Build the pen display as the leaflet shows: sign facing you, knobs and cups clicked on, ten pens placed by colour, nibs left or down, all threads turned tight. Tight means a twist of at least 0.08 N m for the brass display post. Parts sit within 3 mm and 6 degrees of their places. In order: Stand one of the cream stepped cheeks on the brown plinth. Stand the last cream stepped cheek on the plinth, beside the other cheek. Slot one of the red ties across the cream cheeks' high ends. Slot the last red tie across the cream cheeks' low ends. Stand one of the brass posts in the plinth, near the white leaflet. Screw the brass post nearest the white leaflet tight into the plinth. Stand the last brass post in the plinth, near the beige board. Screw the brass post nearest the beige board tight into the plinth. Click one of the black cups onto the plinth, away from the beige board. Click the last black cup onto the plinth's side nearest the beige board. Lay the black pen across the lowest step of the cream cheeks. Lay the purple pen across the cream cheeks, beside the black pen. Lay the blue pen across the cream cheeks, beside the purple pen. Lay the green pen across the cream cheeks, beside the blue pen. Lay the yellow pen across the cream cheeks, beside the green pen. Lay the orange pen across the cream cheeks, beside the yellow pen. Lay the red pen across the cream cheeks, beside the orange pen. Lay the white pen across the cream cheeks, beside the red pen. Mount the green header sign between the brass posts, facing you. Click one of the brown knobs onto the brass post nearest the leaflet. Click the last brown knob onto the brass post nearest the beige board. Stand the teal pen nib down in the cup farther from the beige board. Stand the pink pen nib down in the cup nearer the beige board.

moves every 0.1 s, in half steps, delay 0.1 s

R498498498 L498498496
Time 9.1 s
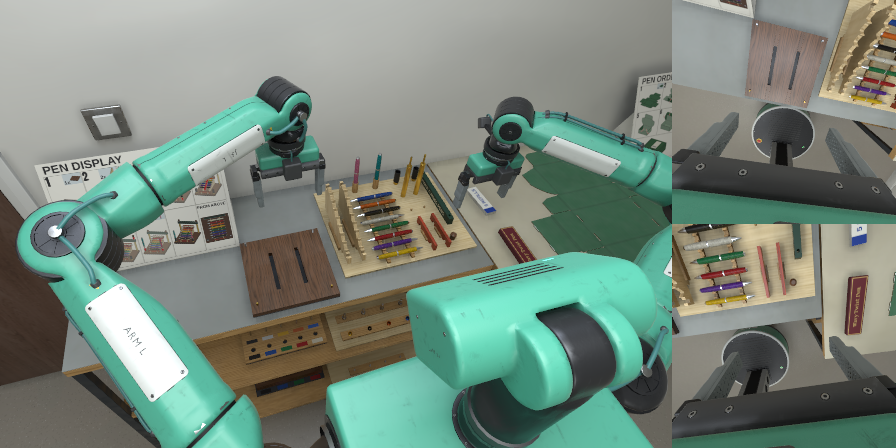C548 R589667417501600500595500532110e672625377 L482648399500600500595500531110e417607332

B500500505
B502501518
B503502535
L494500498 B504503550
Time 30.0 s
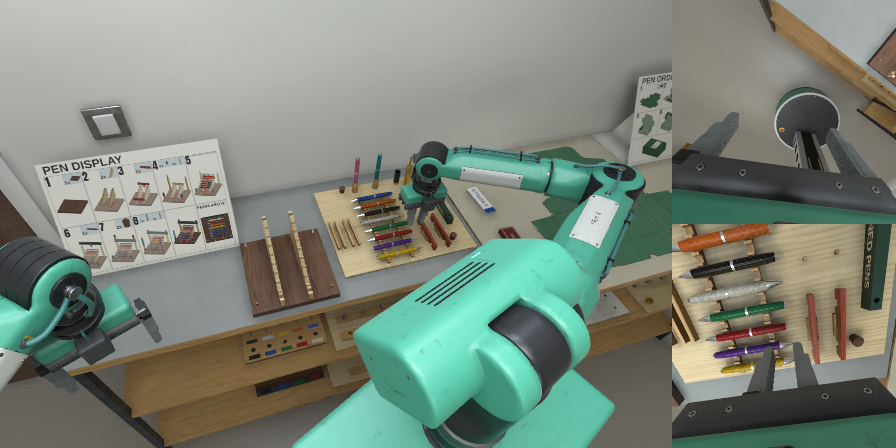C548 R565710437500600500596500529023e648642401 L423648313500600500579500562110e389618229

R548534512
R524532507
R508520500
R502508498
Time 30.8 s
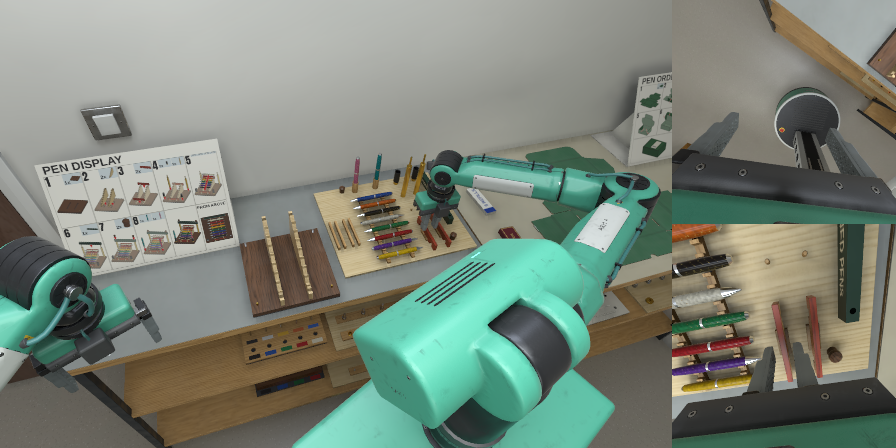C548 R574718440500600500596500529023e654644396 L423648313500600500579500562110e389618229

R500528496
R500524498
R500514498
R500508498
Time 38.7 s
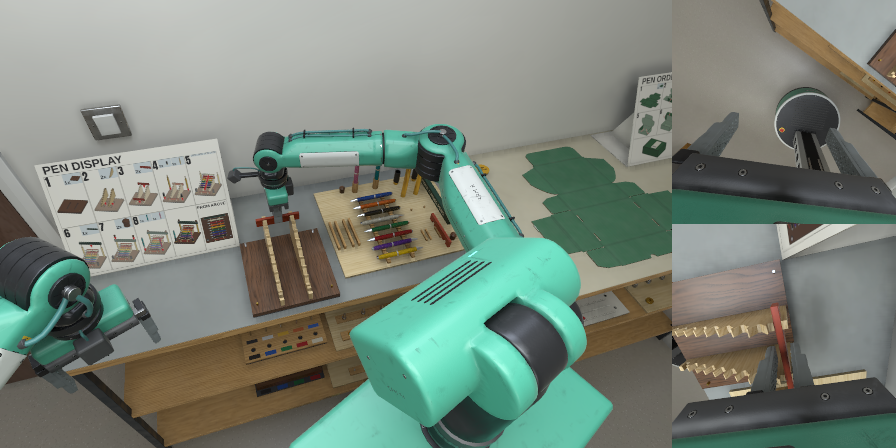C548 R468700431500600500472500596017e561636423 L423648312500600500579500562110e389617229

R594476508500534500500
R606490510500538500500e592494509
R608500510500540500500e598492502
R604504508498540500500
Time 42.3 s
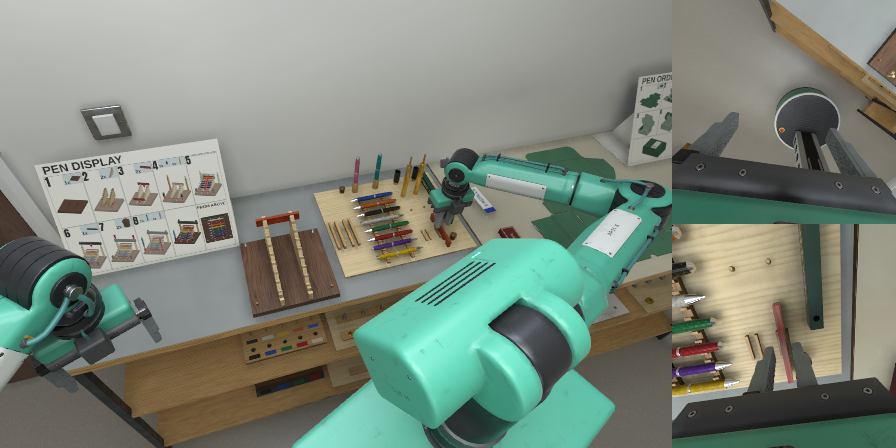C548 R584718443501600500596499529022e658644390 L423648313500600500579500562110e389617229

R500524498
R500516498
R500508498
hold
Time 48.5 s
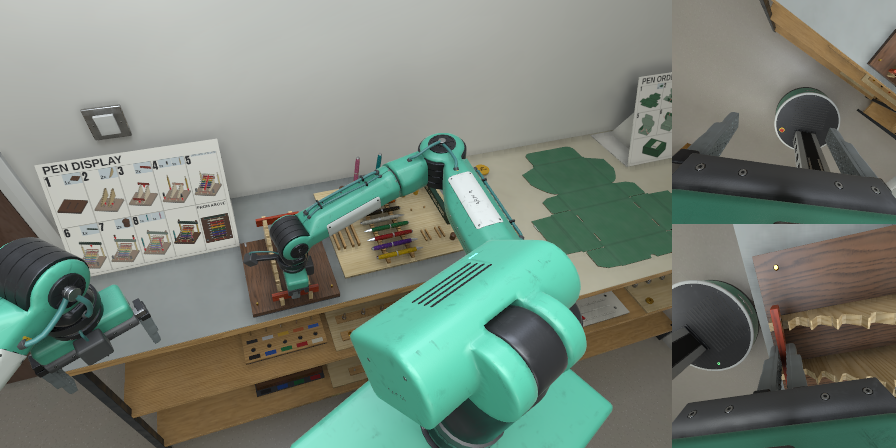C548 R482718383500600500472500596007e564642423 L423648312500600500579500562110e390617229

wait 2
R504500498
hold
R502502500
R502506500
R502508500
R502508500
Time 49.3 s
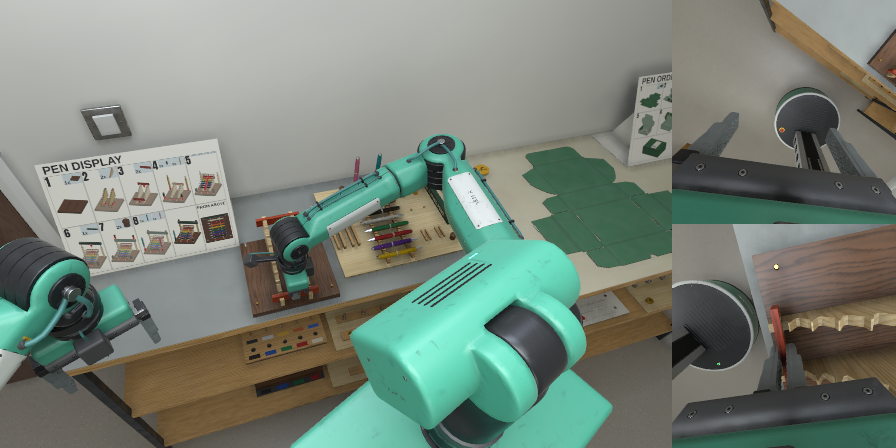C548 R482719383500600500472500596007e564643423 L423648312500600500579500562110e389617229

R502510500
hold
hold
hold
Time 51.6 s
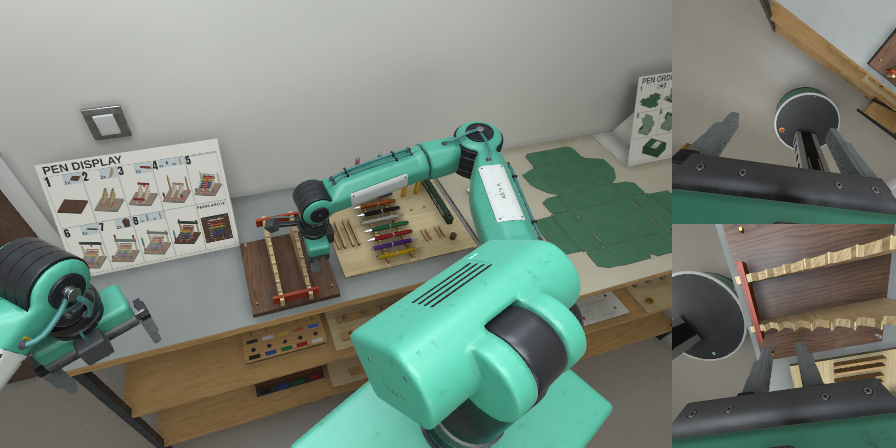C548 R495704399500600500472500596030e584635425 L423648312500600500579500562110e390617229

R571462583e584488489
R573464583e579486485
R573466583
R573468585
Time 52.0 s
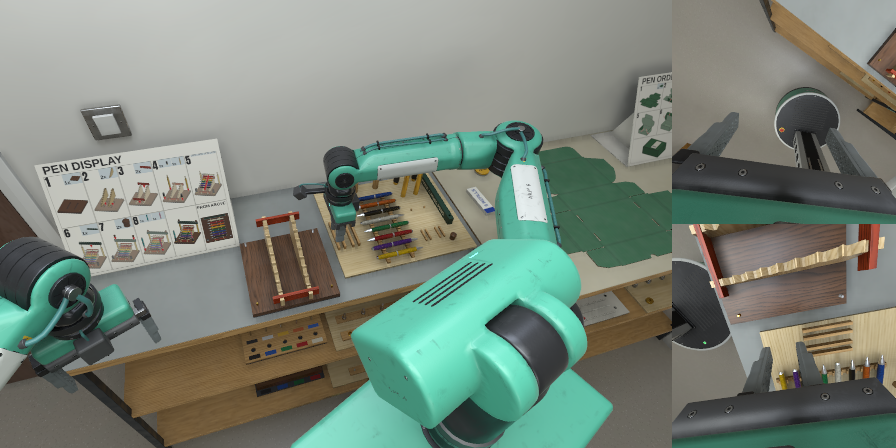C548 R509696417500600500472500596030e602633423 L423648312500600500579500562110e390617229

R571468585
R571472583500498500500
R573472583e549498482
R575472585e543492482
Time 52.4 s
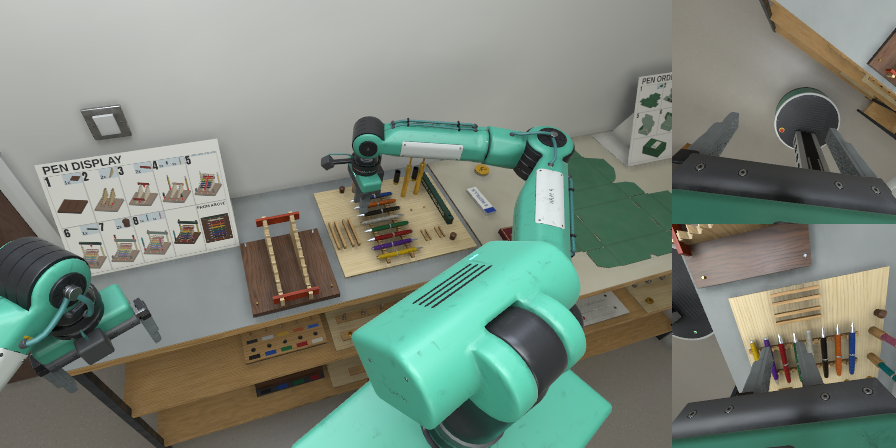C548 R524690435500600500471500596030e616634419 L423648313500600500579500562110e390618229

R573472585
R573476585
R573478585
R573480585
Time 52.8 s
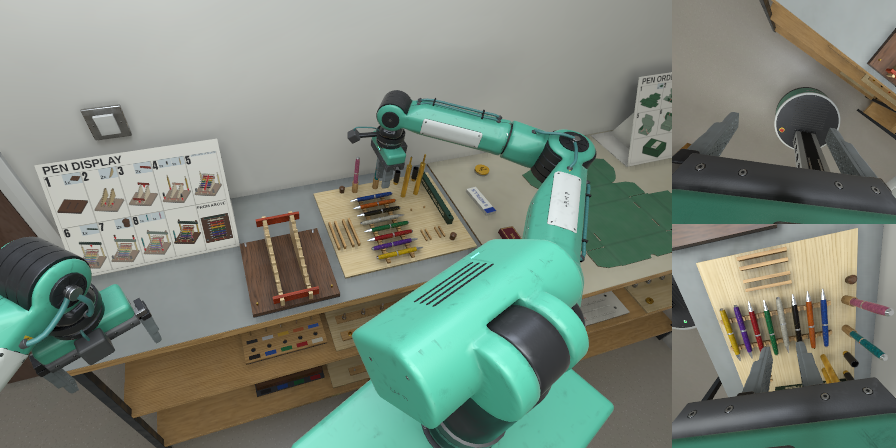C548 R539685453500600499471501596030e625633415 L423648312500600500579500562110e389617229

R571482583
R571488581e502492498
R563496572e498494500
R550504556
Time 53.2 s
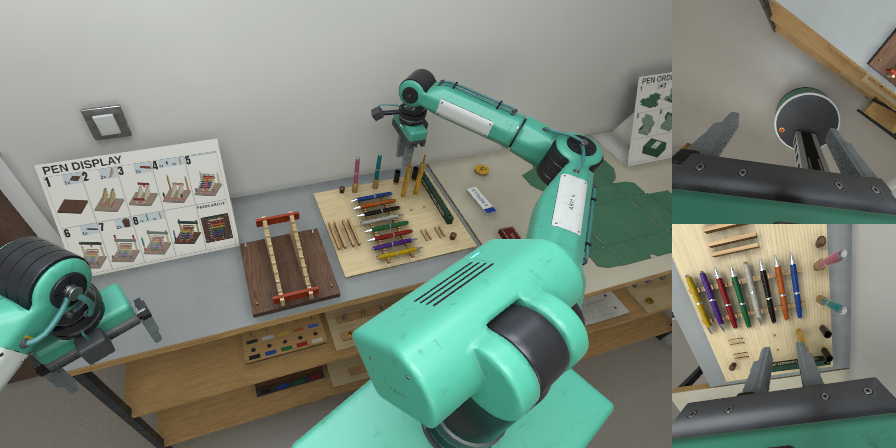C548 R554681472500600499471501596030e628633414 L423648313500600500579500562110e389617229

R531516535
R513520516
R504512504
hold
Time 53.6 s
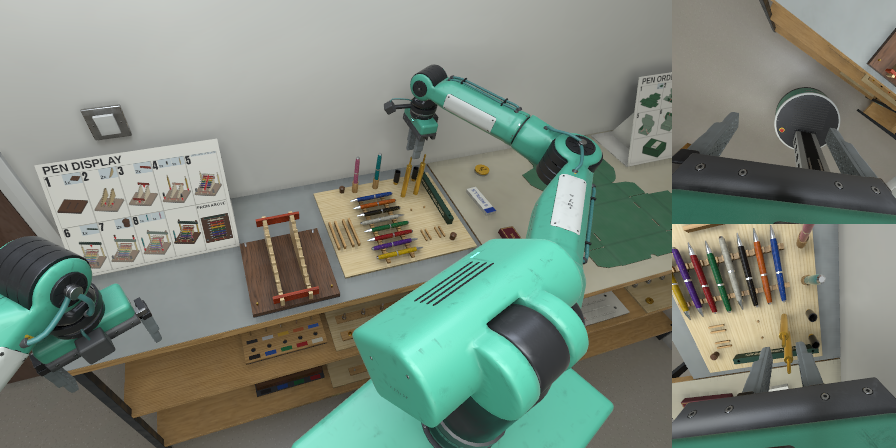C548 R561684480500600499471501596030e627634414 L423648313500600500579500562110e390617229

R500498496
hold
hold
hold
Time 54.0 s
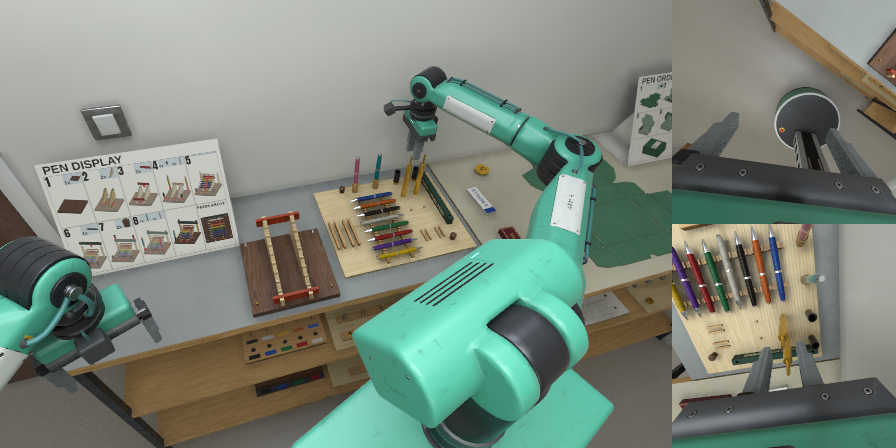C548 R562685481500600500471500596030e627635414 L423648313500600500579500562110e390617229

hold
R498496496
hold
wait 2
R500520496
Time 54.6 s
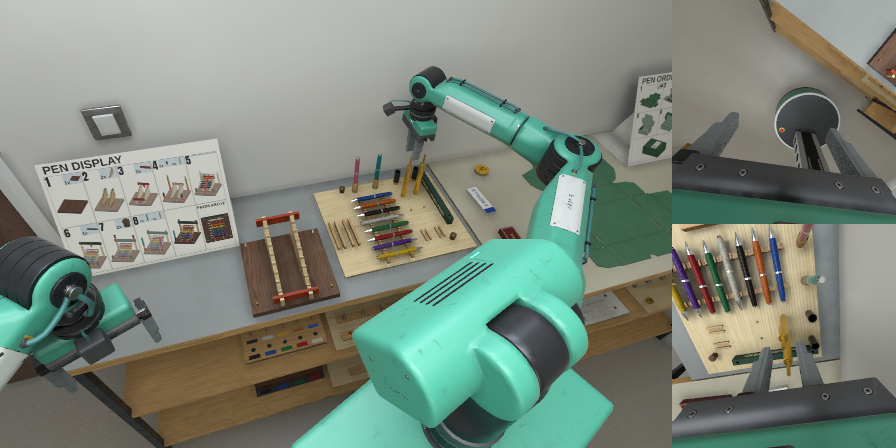C548 R561685480500600500471500596030e627635414 L423648313500600500579500562110e389617229

R500542496
R498560498
R498562498
R498554496
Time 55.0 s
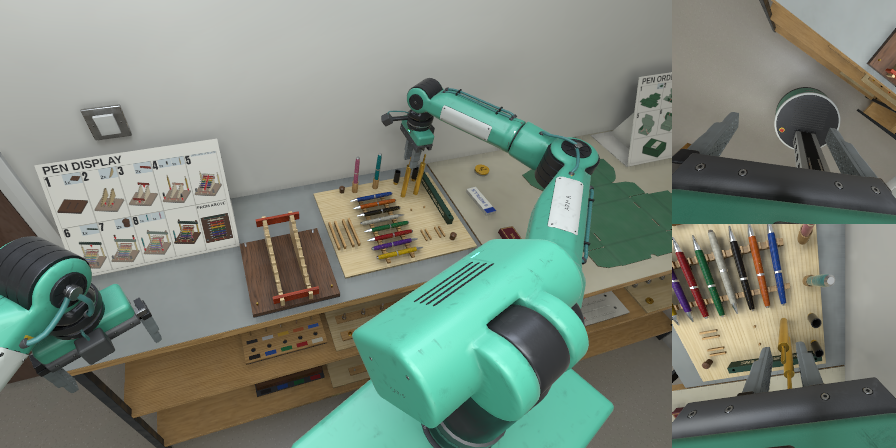C548 R561693480501600500471500596030e627637414 L423648313500600500579500562110e390617229

R500540496
R500522498
R500510498
hold
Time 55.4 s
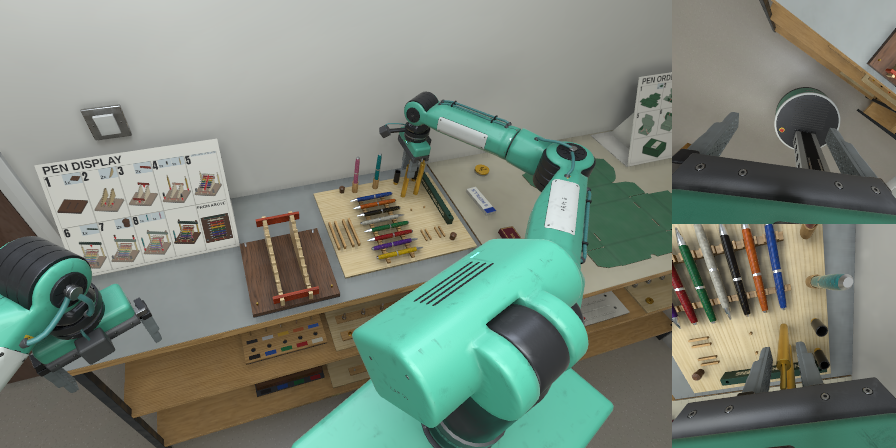C548 R561702480500600500471500596030e627640415 L423648313500600500579500562110e390617229

hold
R502498498500500500470
Re494490502
hold
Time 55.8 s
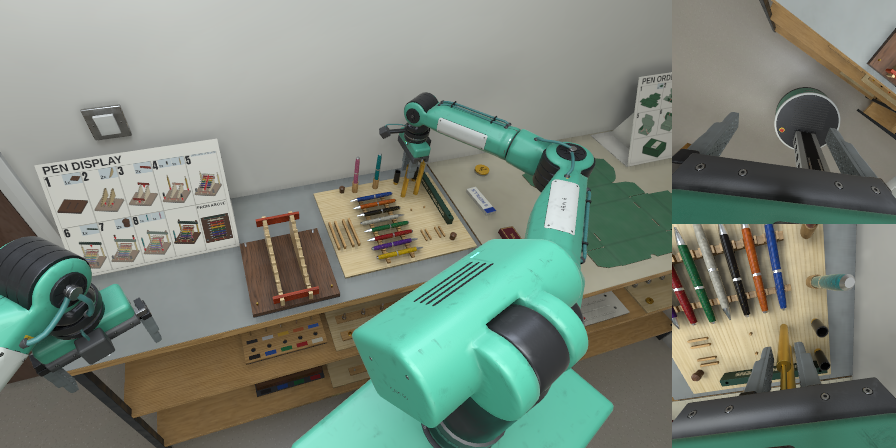C548 R561703480500600500471500596017e627640415 L423648313500600500579500562110e390617229

hold
R500492498
R498474496
R490452492
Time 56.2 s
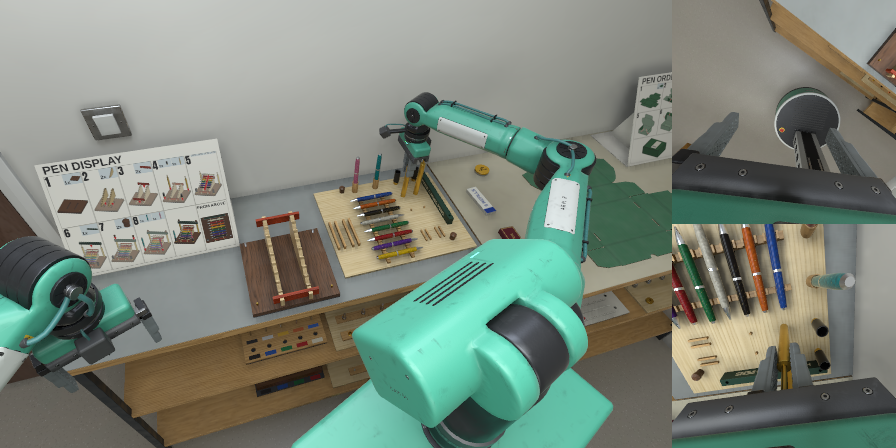C548 R561703480500600499471501596015e627639415 L423648313500600500579500562110e390617229

R463438479
R433434467
R414440459
R406446455
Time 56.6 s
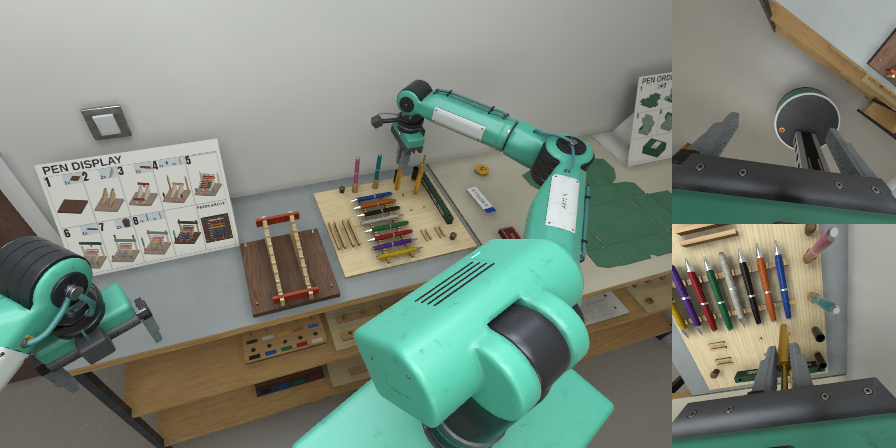C548 R551690476500600500471500596015e625636416 L423648313500600500579500562110e390617229

R406452453e445478520
R406456453e443476518
R406458453500500502500e437474518
R404462452
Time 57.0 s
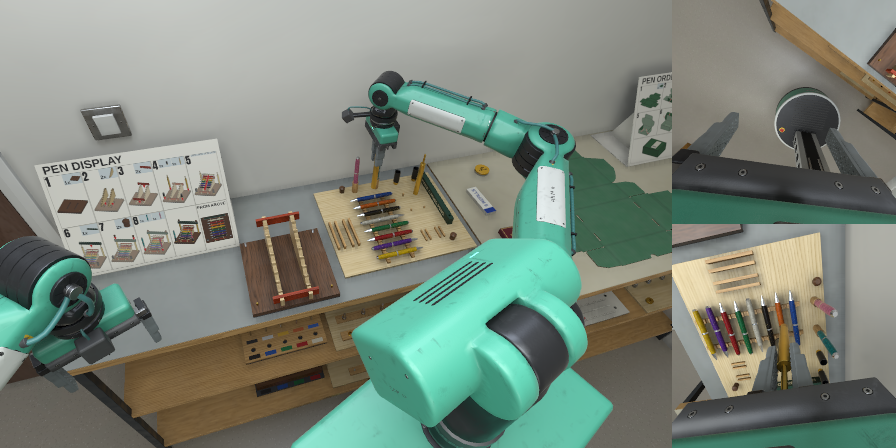C548 R532681466500600500471500596015e614632419 L423648313500600500579500562110e389617229

R404464452
R402466452
R404468454e420480511
R404472454e418476507
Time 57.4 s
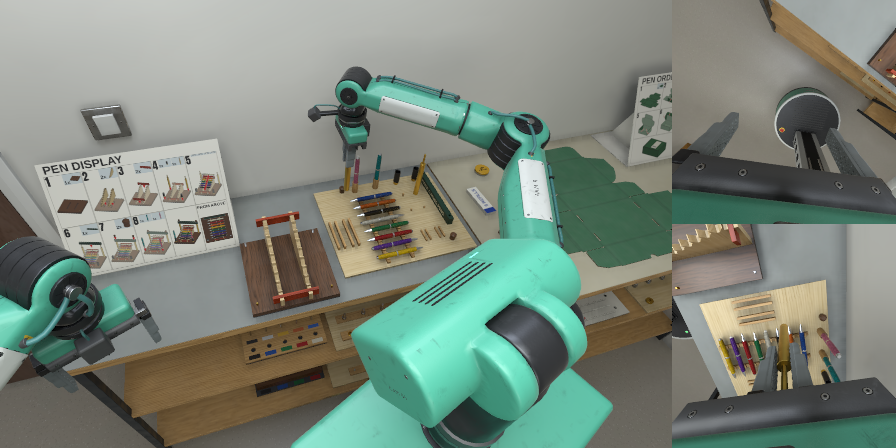C548 R511675457500600500471500596015e601628422 L423648313500600500579500562110e390617229

R402474452
R400476450
R402480452
R404484452e408488493
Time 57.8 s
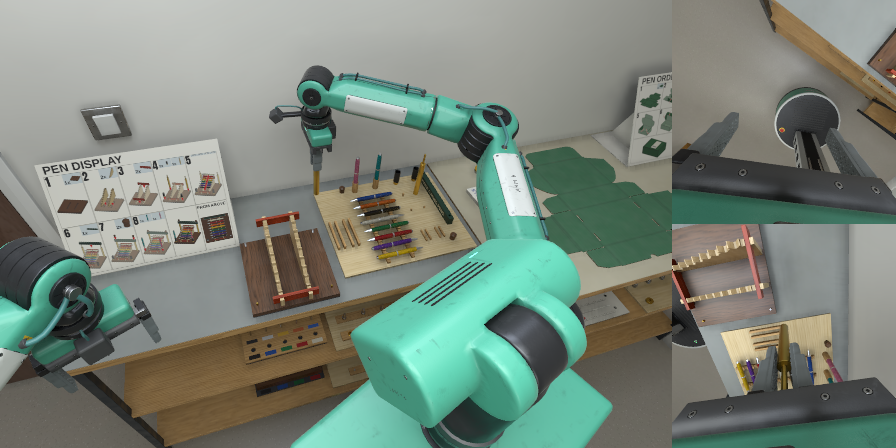C548 R490670447500600500471500596015e583623423 L423648313500600500579500562110e390617229

R402488452e407486487
R402492452e403490484
R402500452e403498480
R402510452e403504476
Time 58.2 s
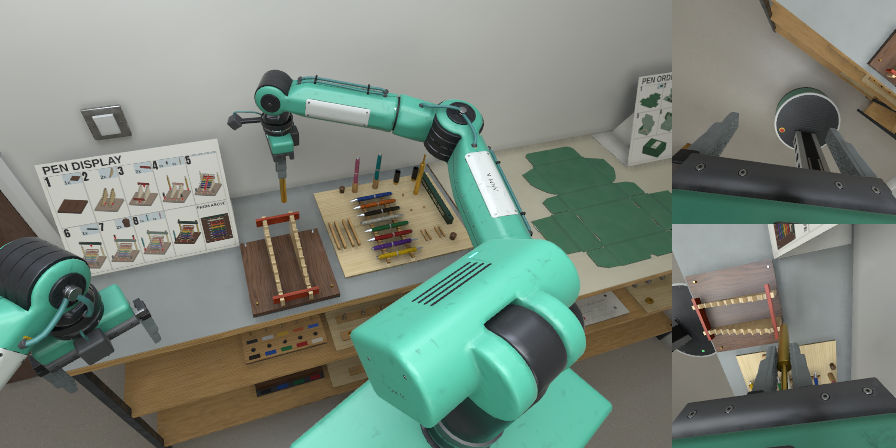C548 R469668436500600500471500596015e564621421 L423648312500600500579500562110e390617229

R406522453
R412538457
R429560467
R449578476
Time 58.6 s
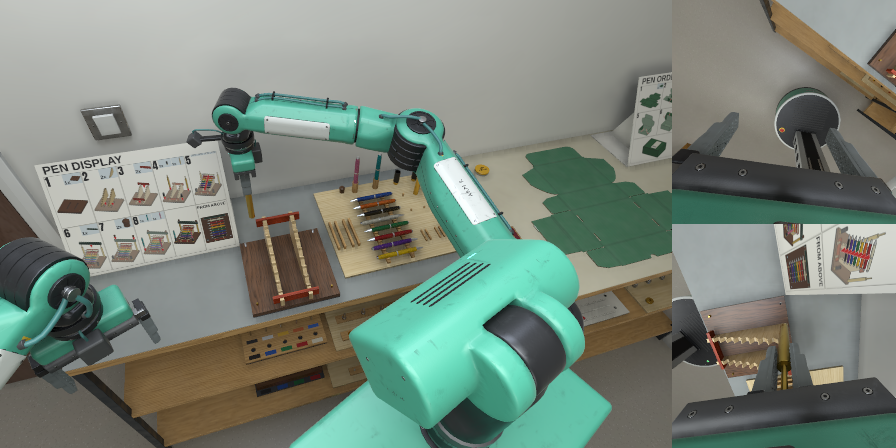C548 R450675427500600500471500596015e545623416 L423648312500600500579500562110e390617229

R475582487e470542493
R494576496e488536498
R504556500e492526500
R506538500e496522500
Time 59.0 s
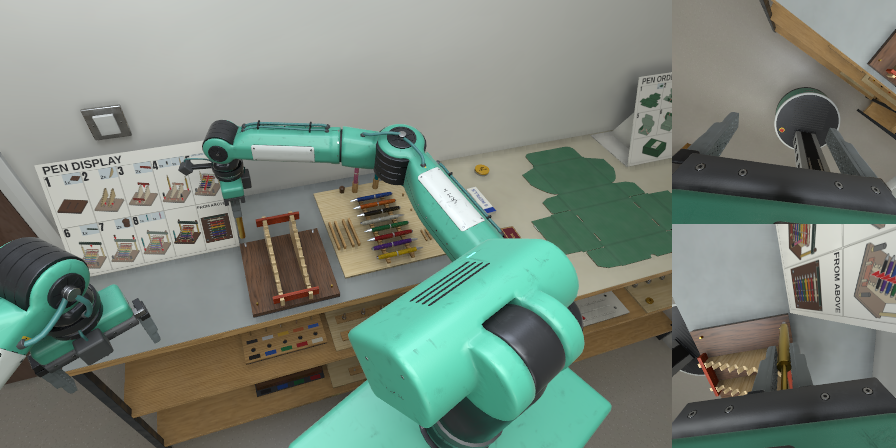C548 R444690425500600500471500596015e538631414 L423648312500600500579500562110e390617229

R504514500
R504502498
hold
hold
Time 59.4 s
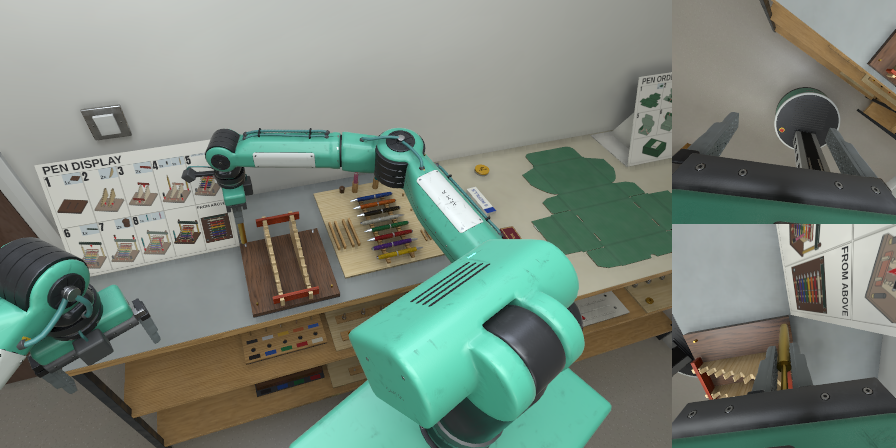C548 R444696425500600500471500596015e538634414 L423648312500600500579500562110e390617229

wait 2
R504498502
R506498502
hold
R504496500
hold
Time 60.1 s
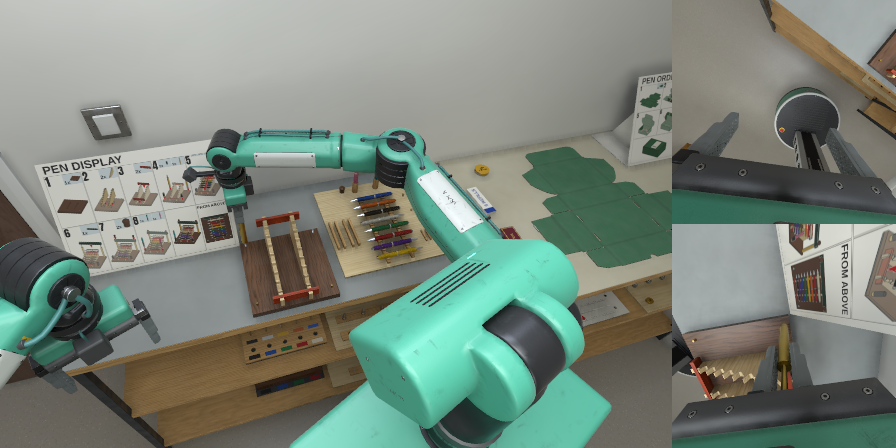C548 R445696425500600500471500596015e538634414 L423648312500600500579500562110e390617229

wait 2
R504498498
R504500498
hold
R502502500
